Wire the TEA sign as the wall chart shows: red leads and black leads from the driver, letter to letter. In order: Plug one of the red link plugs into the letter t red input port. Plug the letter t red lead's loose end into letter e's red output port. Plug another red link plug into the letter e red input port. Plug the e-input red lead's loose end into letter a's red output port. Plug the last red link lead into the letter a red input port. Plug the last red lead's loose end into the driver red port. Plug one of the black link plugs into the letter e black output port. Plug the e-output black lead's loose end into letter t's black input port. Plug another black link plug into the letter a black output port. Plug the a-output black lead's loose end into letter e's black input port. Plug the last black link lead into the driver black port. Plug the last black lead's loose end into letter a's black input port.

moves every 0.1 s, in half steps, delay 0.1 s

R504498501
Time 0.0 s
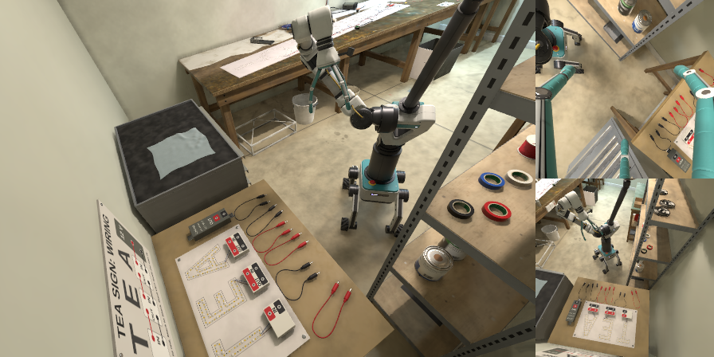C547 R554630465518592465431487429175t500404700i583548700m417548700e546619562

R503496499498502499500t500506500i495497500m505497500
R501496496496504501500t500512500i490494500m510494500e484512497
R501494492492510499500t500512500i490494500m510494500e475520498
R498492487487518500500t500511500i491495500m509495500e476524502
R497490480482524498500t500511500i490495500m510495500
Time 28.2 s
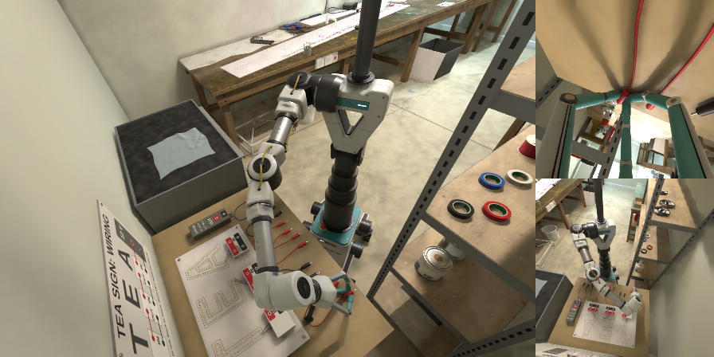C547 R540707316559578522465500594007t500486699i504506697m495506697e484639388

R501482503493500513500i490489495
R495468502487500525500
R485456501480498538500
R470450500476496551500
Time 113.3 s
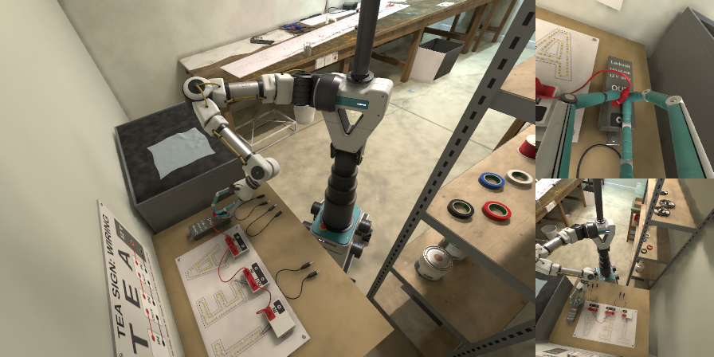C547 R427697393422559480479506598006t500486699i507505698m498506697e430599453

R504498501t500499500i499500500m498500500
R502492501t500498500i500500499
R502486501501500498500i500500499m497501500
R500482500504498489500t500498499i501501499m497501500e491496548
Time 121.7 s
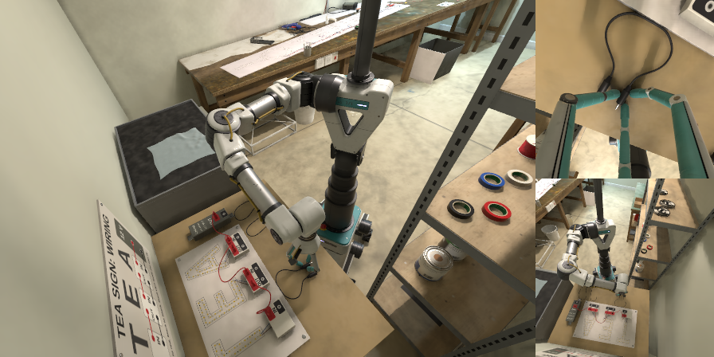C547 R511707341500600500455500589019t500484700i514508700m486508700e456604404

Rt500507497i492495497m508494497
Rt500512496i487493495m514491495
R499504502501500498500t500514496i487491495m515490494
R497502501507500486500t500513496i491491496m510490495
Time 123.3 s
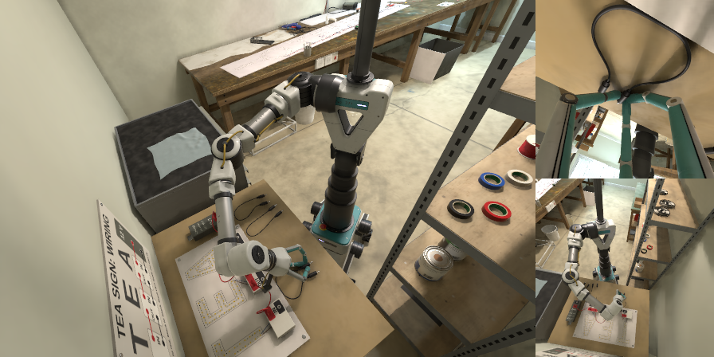C547 R510707340555579527455501589007t500486699i504507696m495506697e454631407

hold
Ri495491497
Rt500515495i493489496m511491495
R503500503t500517494i491488495m512490494
R503498503501500503500m513489494
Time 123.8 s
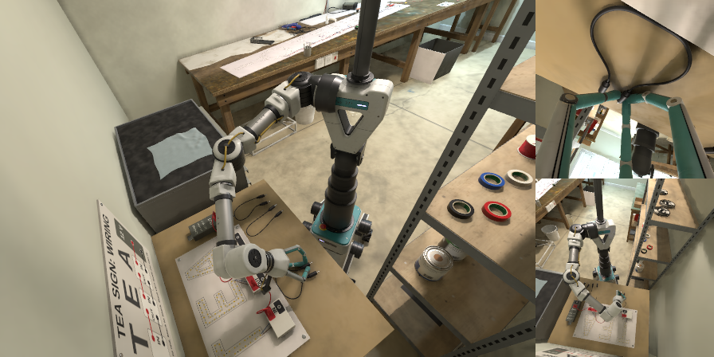C547 R510707340557578528455501589007t500486699i503507696m495506697e455631407

R503490503498500506500
R501482503493500513500
R499468502487500525500t500514495i493490496m509491495
R495458502480500538500t500512496i495491497m506493496
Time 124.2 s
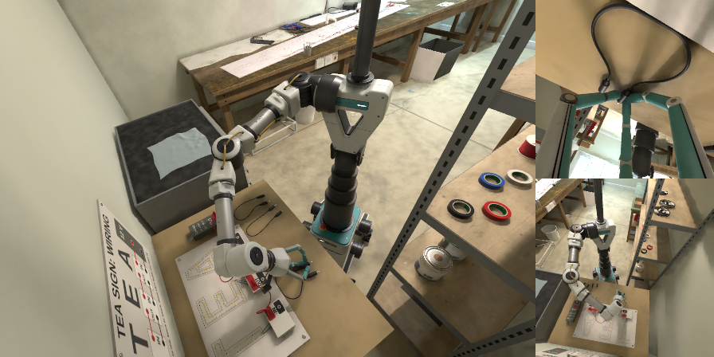C547 R510706340554580527455500589007t500486699i504507697m495506697e454630407

R489452500472500549500
R483456500466500560500t500513496i494490497m507492496e481388517
R475462499462500565500t500515495i492489495m509491495
R470468500461500567500t500516494i490488494m511490494
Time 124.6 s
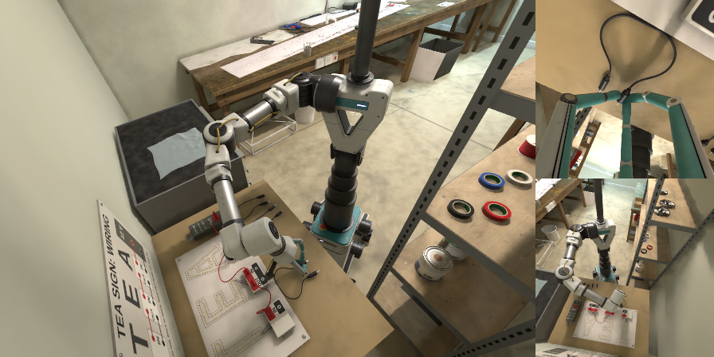C547 R506700340530594514455501589007t500486699i505507697m495506697e450615410

R468472499461498569500t500517494i489487494m512489494
R468476499461498569500
R469480497461500569500
R467482499461500569500
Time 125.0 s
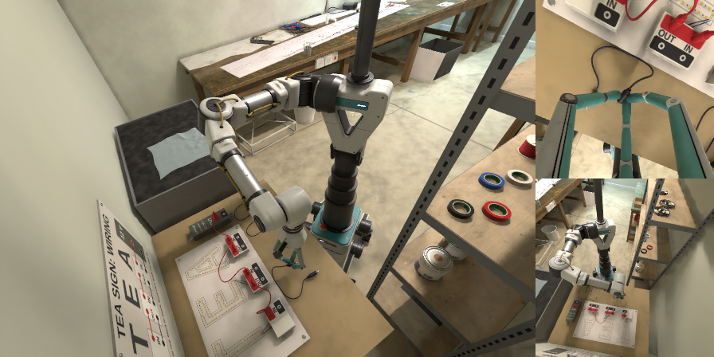C547 R497696338489599491454503589006t500487699i504507697m496506697e452595410

R465484498462500569500
R463486495462500569500
R463490491461500567500
R460494486462500565500e601502432
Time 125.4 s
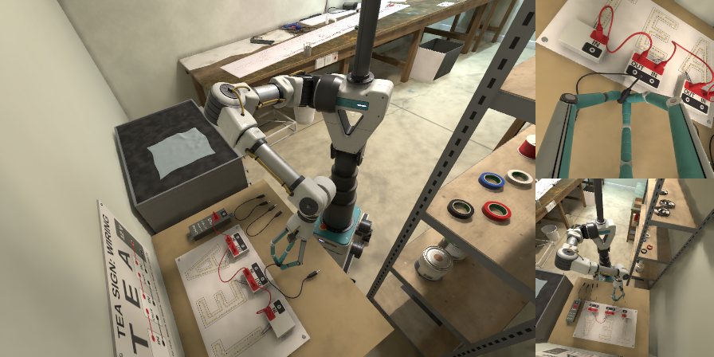C547 R488693336451582470452504588006t500487699i504506697m496506697e465584403

R457502483466502560500e596520434
R457508478470502553500
R463514478476500543500
R472514484482500532500
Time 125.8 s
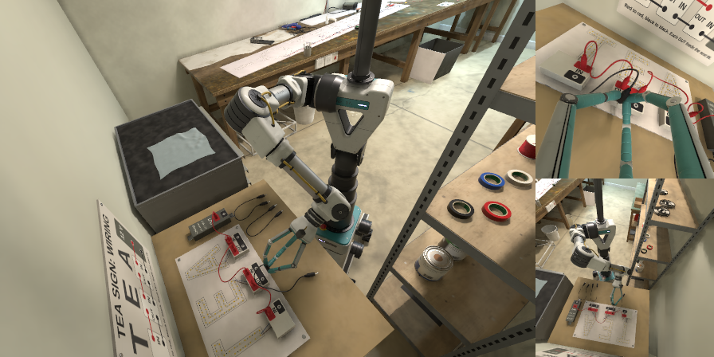C547 R479691332426552456451504587007t500487699i504507697m496506697e481585391

R484512492489500519500
R492508497
hold
hold
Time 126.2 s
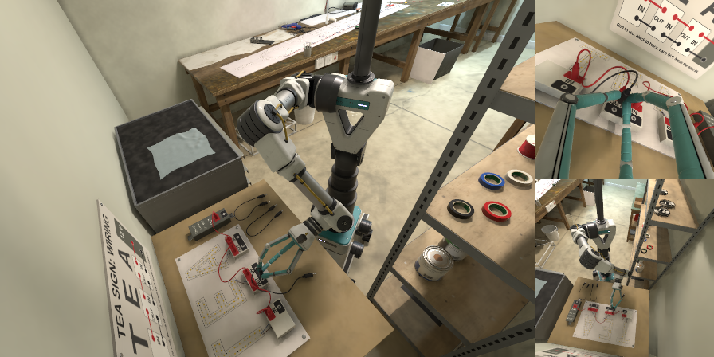C547 R474692330420537453450504587007t500487699i504507697m496506697e487591387

R502500501
hold
hold
hold
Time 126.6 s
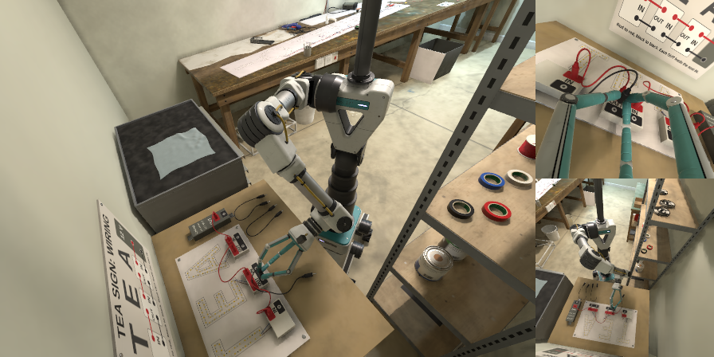C547 R474693330420537453450504587007t500487699i504507697m496506697e487592387

R502498501503500499500
R502498501504500495500
R502498501508500490500
R502498501511498487500e457496519
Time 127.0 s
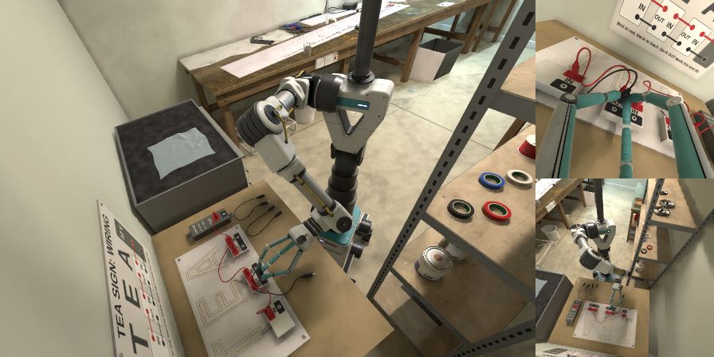C547 R474693330420538453450503587007t500487699i504507697m496506697e486592387

R504498499510498489500
R503500499508498490500e458508517
R503506499
R502510501
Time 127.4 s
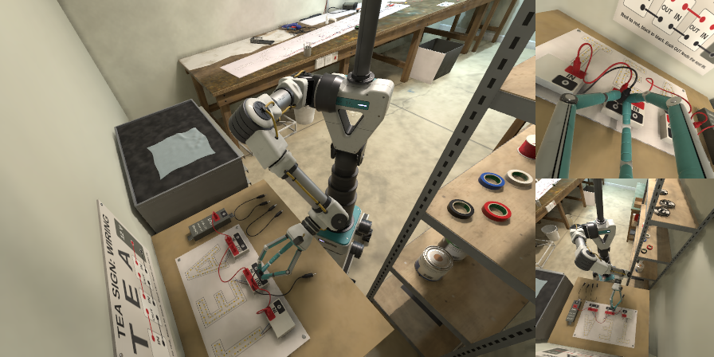C547 R474694330424546455450502587007t500487699i504507697m496506697e480591390

R502514501
R504514501
hold
hold
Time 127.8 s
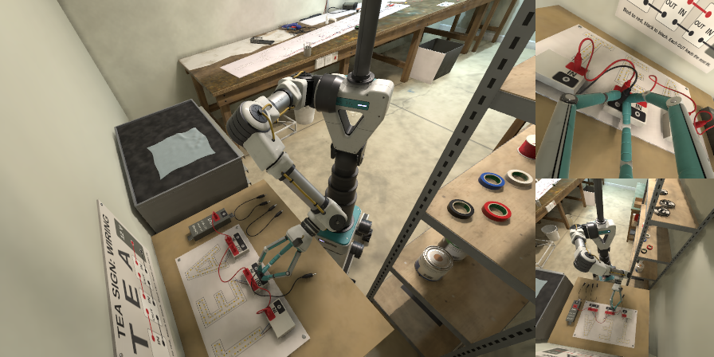C547 R474696330424547455450502586006t500487699i505506697m496507697e479593390

R502500501i488486493m510488495
hold
hold
R502496501
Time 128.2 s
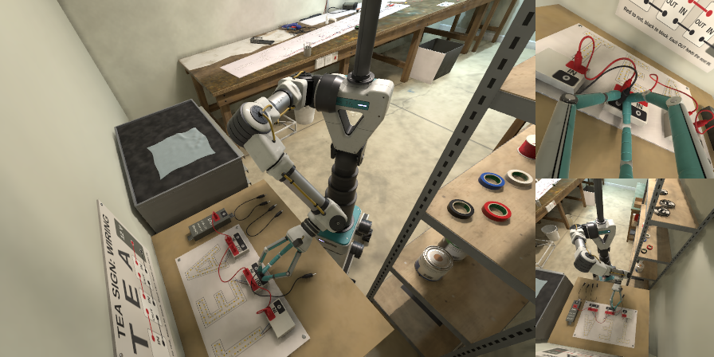C547 R474697330424547455450502586006t500486699i505506697m496506697e479594390

R504490501
R509484505504500495500
R519476511506500489500
R535474521511500481500
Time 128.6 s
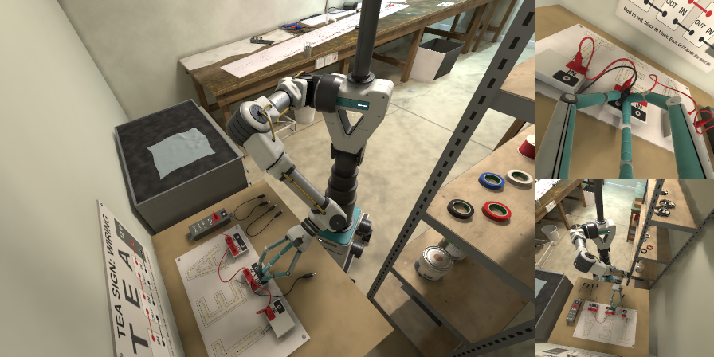C547 R475696330425548455450502586006t500486699i505506697m496506697e478593390

R549478528517502470500
R559484532523502459500
R561490530528502451500
R556494522533502444500
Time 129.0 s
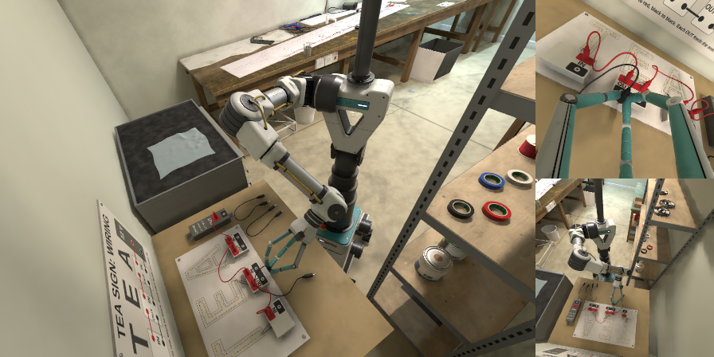C547 R482694334433563461451502587006t500486699i505506697m496506697e473587395

R548498513534502440500
R541500504536502436500
R536504500536500436500
R533506497536500434500
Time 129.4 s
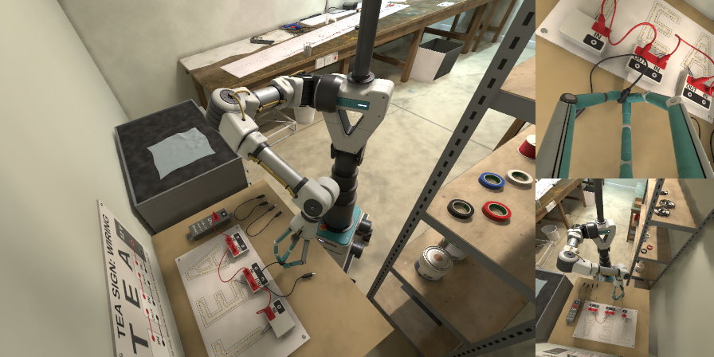C547 R493695339460588477453502588006t500486699i505506697m496506697e460589404

R532508499536502434500
R532510499536502434500
R532512499535502438500
R529516497531502443500
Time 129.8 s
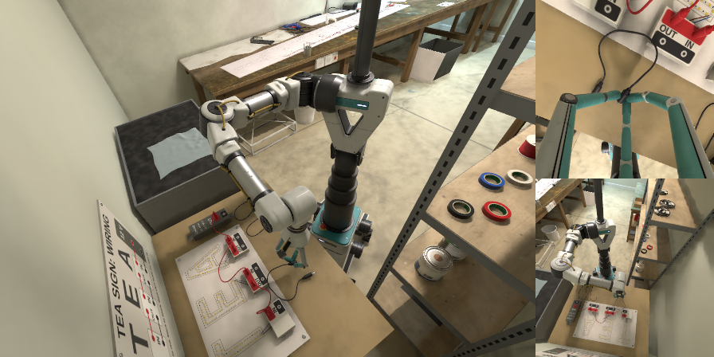C547 R502698340502600501454500589006t500486699i505506697m496506697e450605410

R526520499526502452500i488487493m509487494
R519526500519502464500
R515532501513500477500
R508532501507500487500
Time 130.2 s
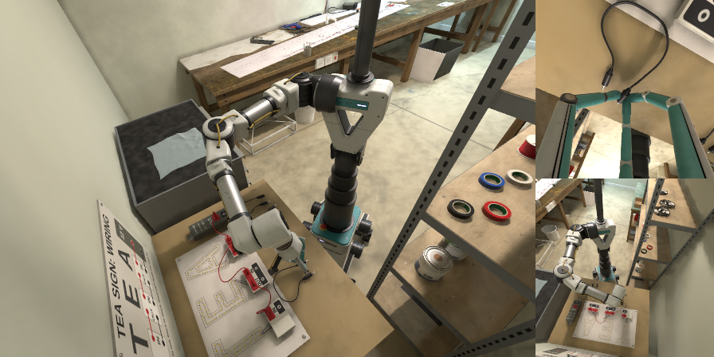C547 R507701340527595514455500589006t500486699i505506697m496506697e450615410

R506530502
R504522501
R504516501
hold
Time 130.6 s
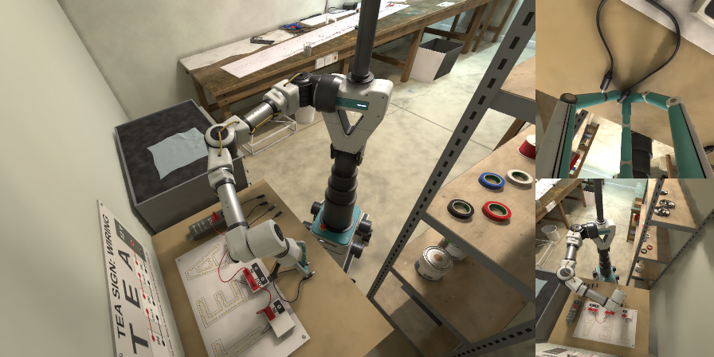C547 R508706341533593517455500589006t500486699i505506697m496506697e451620409

hold
hold
Rt500513496i491490495m507490496
Rt500504499i497497499m502497499
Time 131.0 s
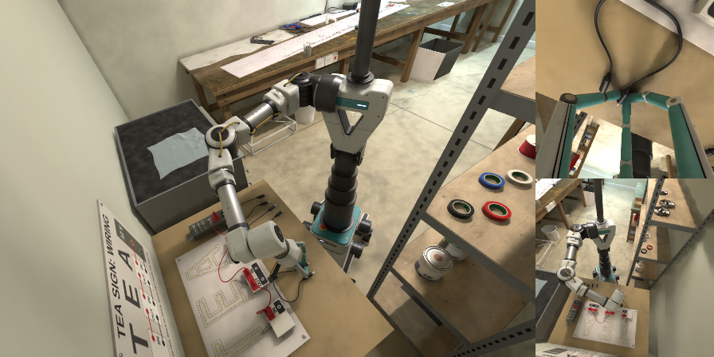C547 R508707340533593517455500589006t500486699i505506697m496506697e451621409

Rt500499500i501500500m499500500
Rt500499500i501500500m499501500
Rt500499500i501500500m499501500
hold
